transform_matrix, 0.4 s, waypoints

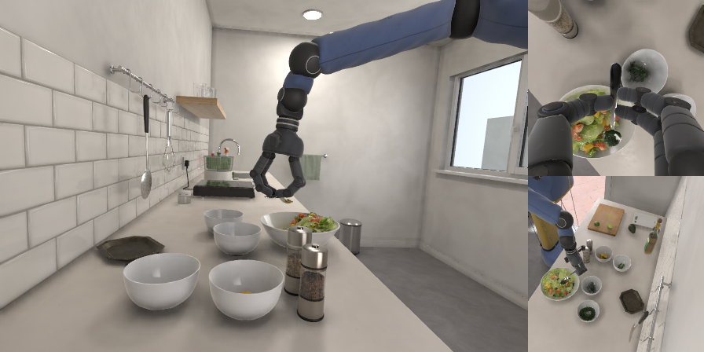R 639 -762 163, 14 3 -99, 86 -50 10, 2, tips 0 -15 159, 15 10 160, -15 9 160. Camera 729 -28 291, -8 -99 -10, -100 8 5
matrix: 0.492 0.860 0.138 0.639 0.865 -0.501 0.033 -0.762 0.097 0.103 -0.990 0.163; gripper: 0.002; thumb: 0.000 -0.015 0.159; index: 0.015 0.010 0.160; middle: -0.015 0.009 0.160

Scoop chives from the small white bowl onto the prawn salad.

matrix: 0.468 0.838 0.281 0.620 0.853 -0.512 0.104 -0.760 0.231 0.191 -0.954 0.177; gripper: 0.000; thumb: 0.000 -0.012 0.157; index: 0.015 0.009 0.161; middle: -0.015 0.007 0.158
